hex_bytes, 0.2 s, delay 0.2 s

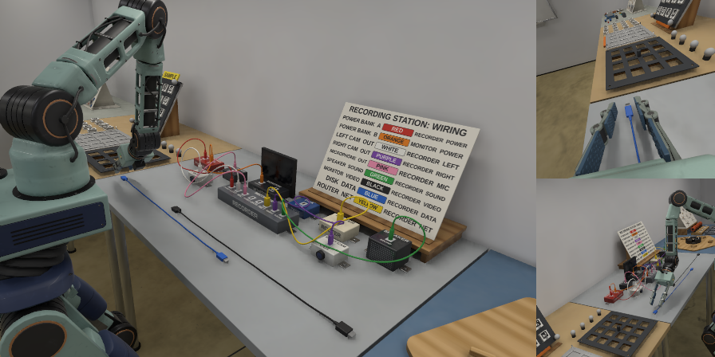R -498 476 1267, -52 56 64, 77 -2 64, 39. Base. Camera 533, 1 37 93, 100 -3 0

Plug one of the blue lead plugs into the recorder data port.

79E7FB86E800800800D47800800800
